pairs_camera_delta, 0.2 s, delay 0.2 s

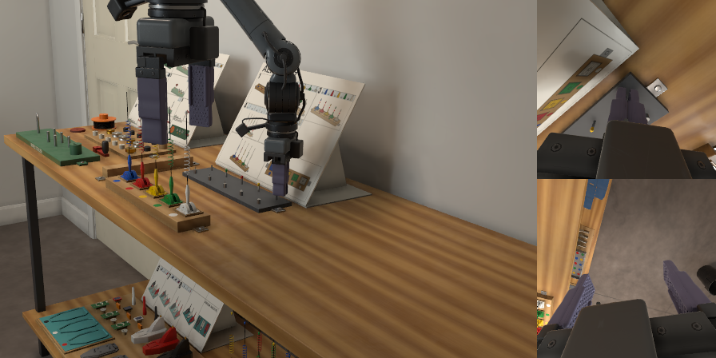R -105 -65 799, -2 96 29, -40 26 -88, 94. L 26 23 1505, -2 96 29, -32 27 -91, 4. Base. Camera 1268, 2 -96 -29

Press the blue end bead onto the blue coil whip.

R: position x=+0 y=+0 z=+0 | L: position x=-5 y=-11 z=-2 grip=-4 | base forward=+0 left=+0 turn_left=+0.0
